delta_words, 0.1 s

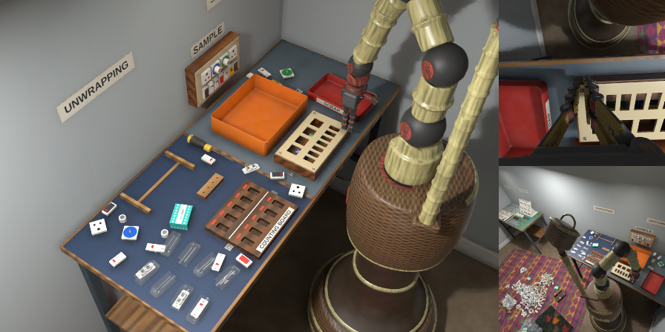R 366 1411 1453, 0 100 1, -57 1 -82, 7. Base. Camera 1474, 0 75 66, 100 0 0

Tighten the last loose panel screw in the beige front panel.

R left 4 near 3 cw 32 close 7 B500500500
